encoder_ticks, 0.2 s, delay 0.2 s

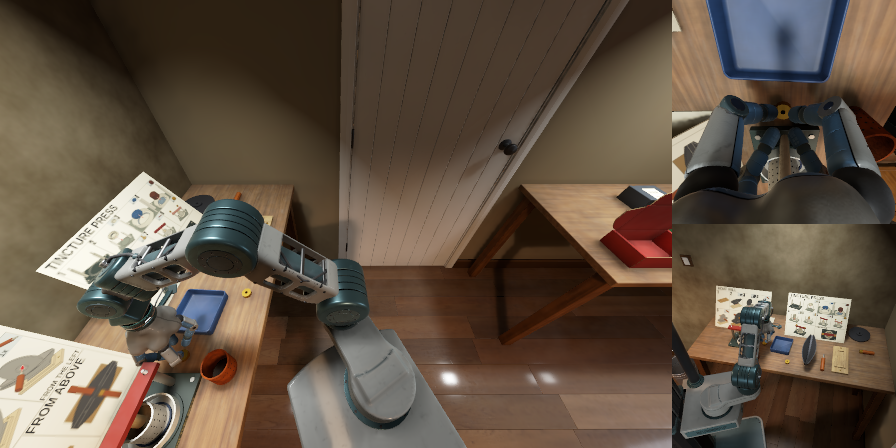R joints -6 -63 35 89 -9 56 -123, 356 438 60, -8 4 -100, -94 -33 6, 27, tips 0 -24 155, 21 0 154, 0 22 154, -21 0 154. Torso joints 542. Base. Camera 13 129 716, 63 -30 -72, -42 -91 0
1983,1335,2446,3055,1946,2682,645,27,0,-24,155,21,0,154,0,22,154,-21,0,154,542,0,0,2048

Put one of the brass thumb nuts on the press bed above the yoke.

1982,1332,2459,3060,1950,2664,645,37,0,-28,157,28,0,157,0,29,157,-28,0,157,542,0,0,2048
